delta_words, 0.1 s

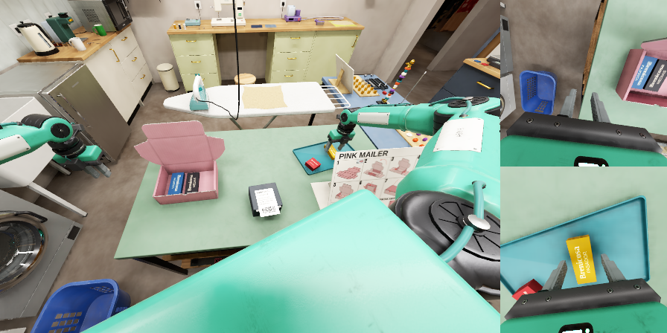R 452 654 632, -1 100 0, 99 1 17, 67. L -545 500 355, -1 100 -1, 99 1 12, 29. Base. Head -25 52. Camera 688, 0 79 62, 100 0 0

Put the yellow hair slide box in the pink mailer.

R left 1 down 11 near 1 tipaway 0 L up 1 near 1 tipaway 0 B500500500
